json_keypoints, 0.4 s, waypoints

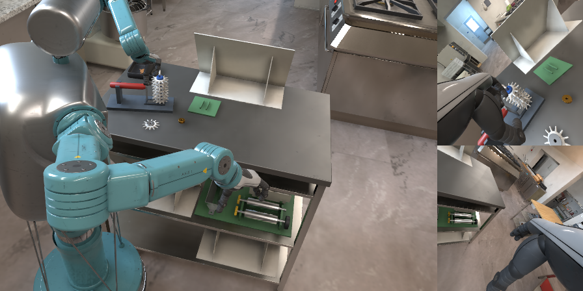R 386 -442 197, 0 0 -100, 100 0 0, 96, tips 15 -12 123, 21 106 124, 4 106 125. L 390 211 178, 2 -1 -100, -66 -75 -1, 34, tips 15 -13 110, 15 -80 110, 6 -44 74. Base. Camera 2 -919 904, 40 64 -66, 88 -46 9
{"right": {"points": [386.0, -441.8, 317.3, 327.9, -442.0, 197.4, 443.9, -442.0, 197.3], "thumb": [15.0, -12.0, 123.1], "index": [21.2, 105.6, 124.3], "middle": [4.0, 106.3, 125.3]}, "left": {"points": [388.4, 211.9, 297.5, 372.7, 191.1, 177.3, 408.2, 231.1, 177.7], "thumb": [15.4, -13.4, 109.6], "index": [15.3, -80.3, 110.2], "middle": [6.2, -43.6, 74.4]}, "base": [0.0, 0.0, 0.000]}

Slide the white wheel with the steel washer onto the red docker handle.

{"right": {"points": [385.7, -442.0, 317.6, 327.8, -442.0, 197.6, 443.8, -442.0, 197.6]}, "left": {"points": [355.2, 174.4, 207.4, 340.4, 151.3, 87.5, 376.2, 191.8, 87.5], "thumb": [14.7, -12.7, 110.1], "index": [15.0, -80.7, 110.5], "middle": [6.2, -43.6, 74.3]}, "base": [-0.2, 0.1, 0.000]}
